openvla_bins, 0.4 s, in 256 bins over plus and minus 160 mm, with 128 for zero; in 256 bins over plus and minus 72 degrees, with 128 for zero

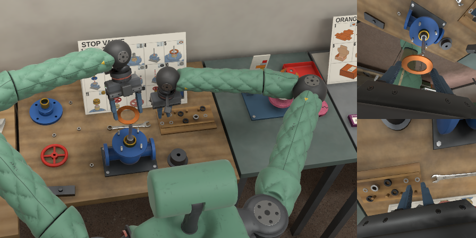R -57 -19 2026, -9 61 79, -95 18 -25, 23. L -169 -22 1720, 11 88 46, 90 -28 32, 76. Base. Camera 2437, 10 -61 -79

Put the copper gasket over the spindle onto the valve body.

127 132 133 128 128 128 53 133 145 160 128 129 130 158 128 128 128
